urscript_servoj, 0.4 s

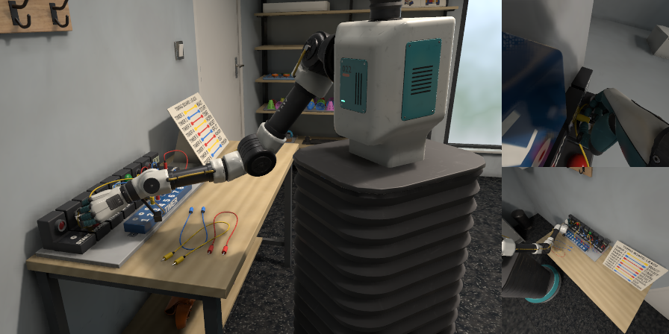R joints 24 22 62 35 -16 -90, 636 -480 783, 63 -65 -43, 72 70 0, 3, tips 17 33 107, 18 58 109, 6 44 74, -10 40 66, -21 39 60. Torso joints 336. Base. Camera 641 673 1307, -40 -85 -34, -90 43 -3
servoj([0.4176, 0.3851, 1.0796, 0.6072, -0.2736, -1.5633])
rq_move(247)
set_thumb([0.017, 0.033, 0.107])
set_index([0.018, 0.058, 0.109])
set_middle([0.006, 0.044, 0.074])
set_ring([-0.010, 0.040, 0.066])
set_little([-0.021, 0.039, 0.060])
set_torso([0.336])
set_base([0.000, 0.000, 0.0000])

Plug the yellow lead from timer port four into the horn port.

servoj([0.4168, 0.3858, 1.0803, 0.6081, -0.2738, -1.5637])
rq_move(255)
set_thumb([0.020, 0.051, 0.096])
set_index([0.022, 0.040, 0.097])
set_middle([0.006, 0.044, 0.071])
set_ring([-0.010, 0.040, 0.063])
set_little([-0.021, 0.039, 0.058])
